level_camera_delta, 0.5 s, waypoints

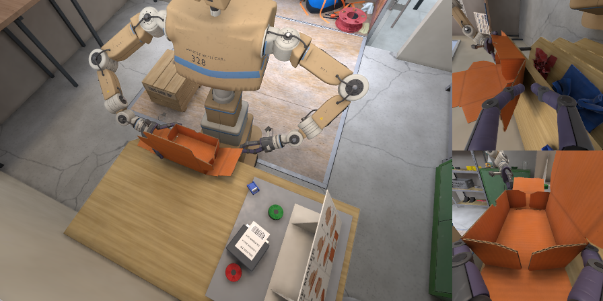R -293 921 504, 86 34 -37, -39 0 -92, 126, tips 0 -94 133, 0 89 136. L 40 923 455, -90 44 0, 44 90 0, 10, tips 0 14 146, 0 -13 146. Base. Camera 1833, -4 90 44, 100 4 0

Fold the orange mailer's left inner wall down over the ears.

R499500499500500500500t500501500i500501500 L492515475501498504501t500500500i500500500 B500500500
